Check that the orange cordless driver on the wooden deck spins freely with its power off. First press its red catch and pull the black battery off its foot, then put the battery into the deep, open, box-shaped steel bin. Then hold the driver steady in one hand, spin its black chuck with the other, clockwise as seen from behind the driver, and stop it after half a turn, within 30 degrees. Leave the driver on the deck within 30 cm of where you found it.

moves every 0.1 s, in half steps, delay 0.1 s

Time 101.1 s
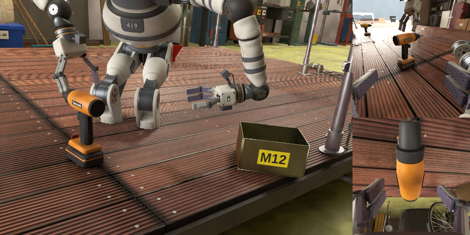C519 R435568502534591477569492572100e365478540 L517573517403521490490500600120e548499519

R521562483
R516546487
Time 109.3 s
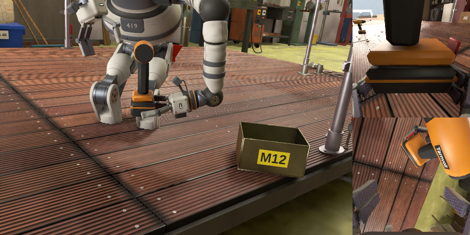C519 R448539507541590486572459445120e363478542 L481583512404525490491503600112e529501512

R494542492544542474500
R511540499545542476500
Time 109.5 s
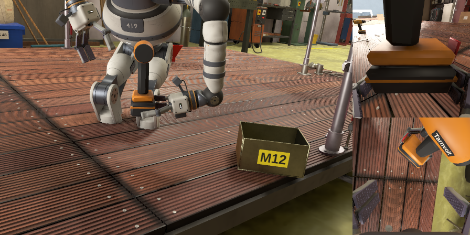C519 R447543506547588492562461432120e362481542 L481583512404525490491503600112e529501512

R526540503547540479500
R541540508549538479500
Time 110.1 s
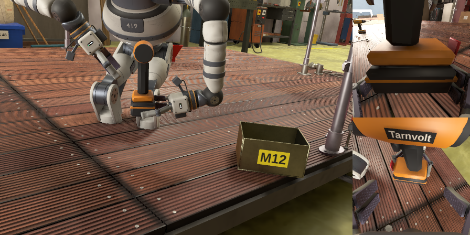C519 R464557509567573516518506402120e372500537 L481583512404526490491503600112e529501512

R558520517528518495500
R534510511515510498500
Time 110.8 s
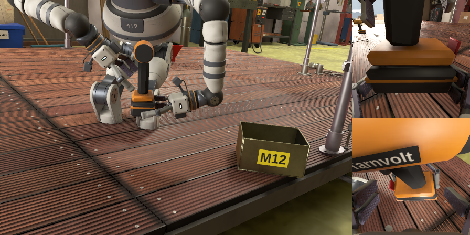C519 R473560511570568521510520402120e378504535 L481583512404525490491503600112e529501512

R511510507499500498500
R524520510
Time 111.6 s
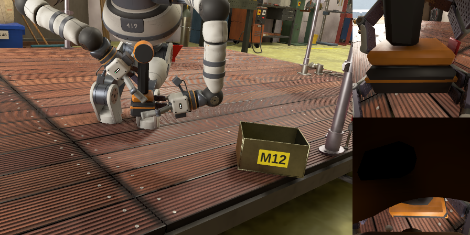C519 R482569514571568521510519402120e386509534 L481583512404525490491503600112e529501512

hold
hold
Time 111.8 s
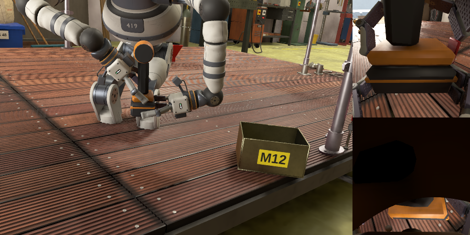C519 R482569514571568520510519402120e386509534 L481583512404525490491503600112e529501512

hold
R500500502500500500473
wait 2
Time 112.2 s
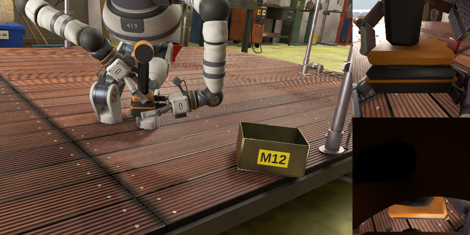C519 R482569514571568520510519402120e386509534 L481583512404525490491503600112e529501512

hold
hold
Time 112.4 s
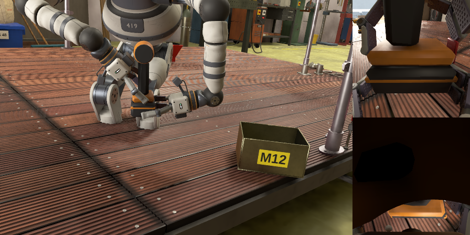C519 R482569514571568519509518402108e385509534 L481583513404525490491503600112e529502512

hold
R503502505
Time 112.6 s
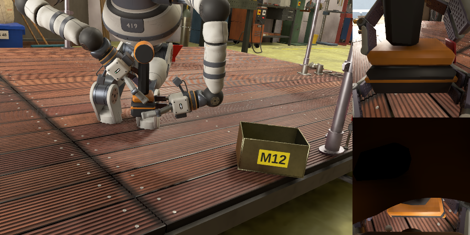C519 R482569514571568519509518402108e385509534 L481583513404525490491503600112e529502512

R501502502505498495500 L500492498505500497500
R502502499511498488500 L504492501511500490500
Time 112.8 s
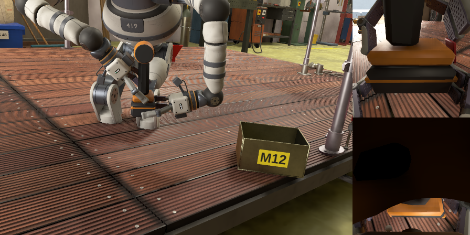C519 R482569513571568520509518402108e385509534 L481583513404526490491503600112e529502512

R500502498518500480500 L507490504518502480500
R500500500524502471500 L510490509523504475500
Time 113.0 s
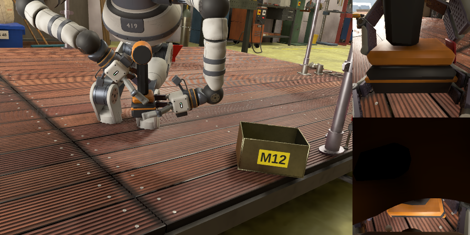C519 R482569513576560525512525404108e385514536 L482583513406535492490496599112e527496511

R500500500530504464500 L510488511529506468500
R502500500530504462500 L512486511531506467500
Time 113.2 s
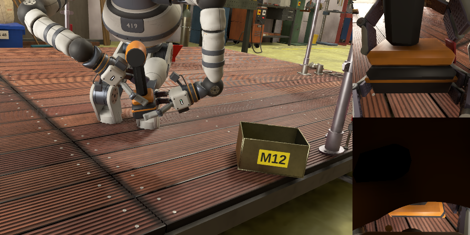C519 R481569512583547530514534407108e386521539 L483583514412547498491487599112e523489510

R502498500533508461500 L514484510532510465500
R504498501533510461500 L512482509531512467500e429444503
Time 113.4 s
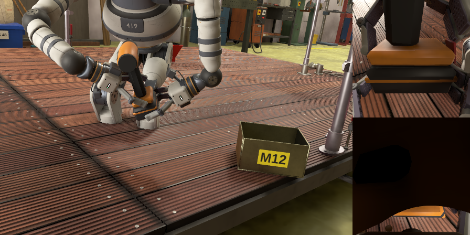C519 R481568512590531532517543411108e388528542 L485582515420559507491476597112e516482510

R504498501530512464500 L511482507528512470500e428458506
R504498501524512469500e535548534 L509484504525512473500e436470508
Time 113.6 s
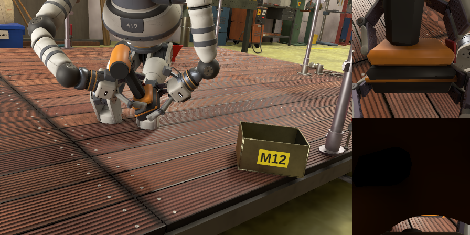C519 R480568512593518532520549415108e390530544 L486581516427566515491468594112e512479510

R506498501518510478500 L510490502519510480500e452482509
R508498502512508485500 L512496503512506485500
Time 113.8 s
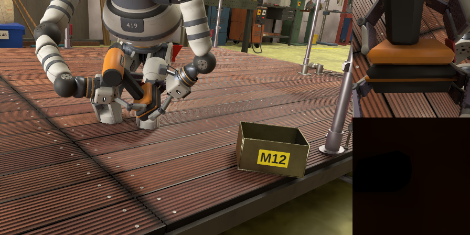C519 R480569511596505529521554419108e394535547 L487580517435572525491460591112e504476511

L512500503507504489500
L512504503502502492500
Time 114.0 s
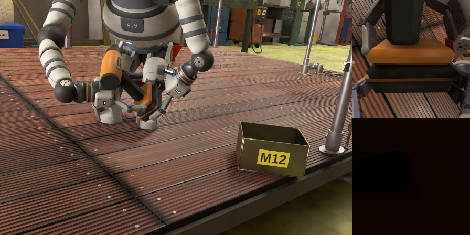C519 R480569512596499526522556420108e396538549 L488580517440574530491457590112e500475512

L516506504502502492500
L517508504502502490500
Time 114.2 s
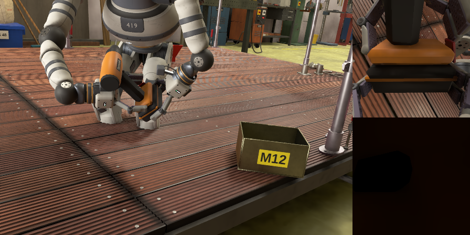C519 R481570512597498526522556420108e397539550 L489580518441574530491457590112e500475512

L519510505503502488500
L521510505503502486500
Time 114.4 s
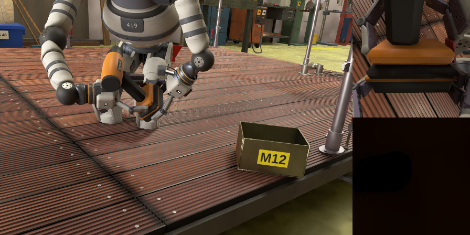C519 R481570512597498526522556420108e397539550 L489580518441575531491457590112e500475512

L525512506504502484500
L529514507504502483500
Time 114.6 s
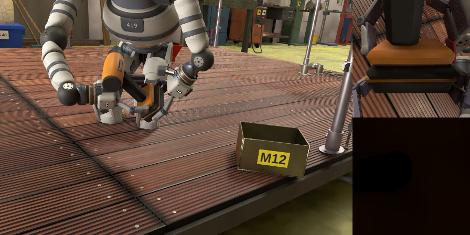C519 R482570513597498526522556420108e398539550 L490581518443576531491456590112e499475512

L533518508504502484500
L523508506502502492500
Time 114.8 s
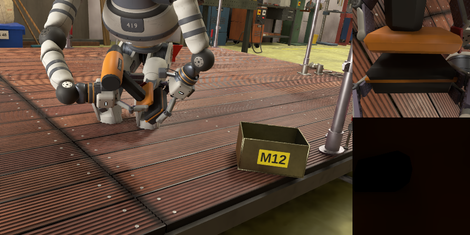C519 R481569512597499526522556421108e397538550 L493583519448579533489455589112e498476512

L521506505501500496500
L519508507502498499500
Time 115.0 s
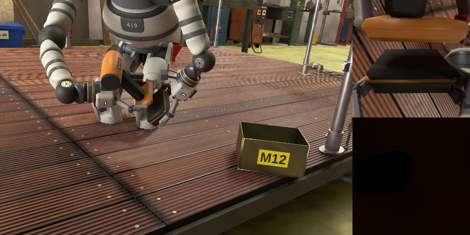C519 R481569512596499526522556420108e397538550 L496584520450580534489455589112e498477512

L511506505
hold
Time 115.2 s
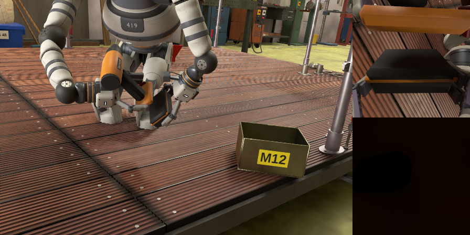C519 R481569512596499526523556420108e397538550 L498585520450579535488454588112e499478511

hold
L515496491
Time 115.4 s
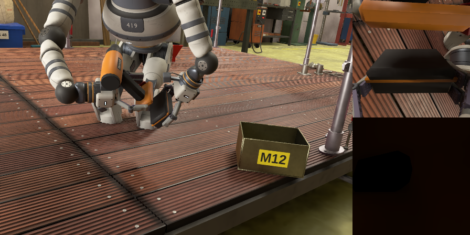C519 R481569512596499526523556420108e397538550 L498585520450580534488454588112e499478511

R498498501499498504500 L534496480
R490504514496492509500 L564496467501496496500e531514493
